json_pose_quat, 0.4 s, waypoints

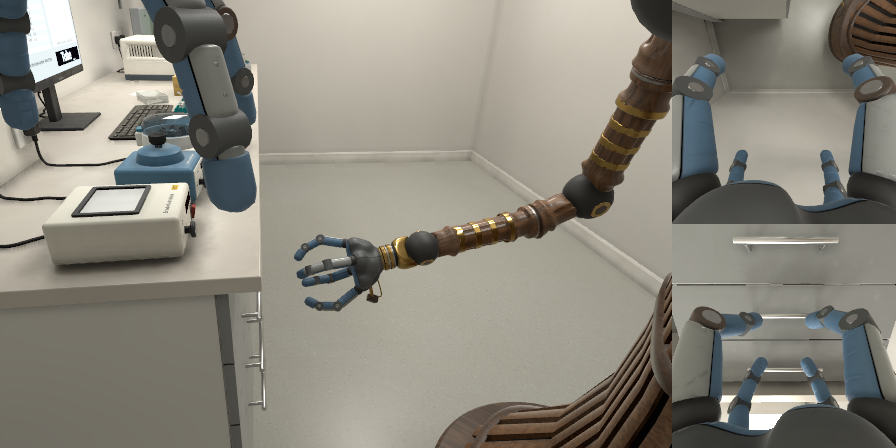R 639 125 67, 69 69 -22, -39 61 69, 88, tips 0 -54 179, 54 0 179, 0 53 179, -53 0 179. L 354 670 568, 0 0 -100, 0 -100 0, 195, tips 0 110 179, 110 0 179, 0 -110 179, -110 0 179. Camera 94 798 640, 51 -74 -45, -81 -58 3
{"right": {"position": [0.639, 0.125, 0.067], "rotation": [0.439, -0.001, 0.782, 0.442], "gripper": 0.088, "thumb": [0.000, -0.054, 0.179], "index": [0.054, 0.000, 0.179], "middle": [0.000, 0.053, 0.179], "ring": [-0.053, 0.000, 0.179]}, "left": {"position": [0.354, 0.670, 0.568], "rotation": [0.001, 1.000, 0.000, -0.001], "gripper": 0.195, "thumb": [0.000, 0.110, 0.179], "index": [0.110, 0.000, 0.179], "middle": [0.000, -0.110, 0.179], "ring": [-0.110, 0.000, 0.179]}}

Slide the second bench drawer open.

{"right": {"position": [0.655, 0.143, 0.059], "rotation": [0.439, -0.001, 0.784, 0.439], "gripper": 0.071, "thumb": [0.000, -0.045, 0.179], "index": [0.045, 0.000, 0.179], "middle": [0.000, 0.043, 0.179], "ring": [-0.043, 0.000, 0.179]}, "left": {"position": [0.353, 0.670, 0.568], "rotation": [0.000, 1.000, 0.000, -0.001]}}
